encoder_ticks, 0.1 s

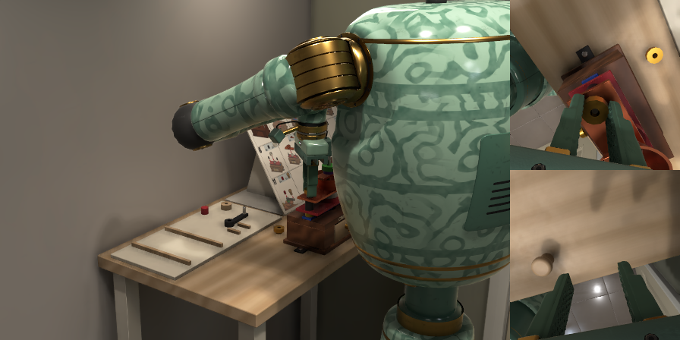R joints 35 40 -27 95 96 -132 -125, 465 -334 112, 1 0 -100, 31 -95 1, 46. L joints 67 23 -85 117 105 -118 20, 337 50 140, 0 0 -100, 94 -35 0, 23. Torso joints 396. Base. Camera -888 939 697, 81 -49 -32, -52 -85 0
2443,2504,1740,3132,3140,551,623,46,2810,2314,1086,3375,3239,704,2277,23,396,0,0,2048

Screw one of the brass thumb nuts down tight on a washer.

2442,2503,1740,3132,3138,553,621,46,2788,2310,1107,3374,3241,676,1977,0,396,0,0,2048
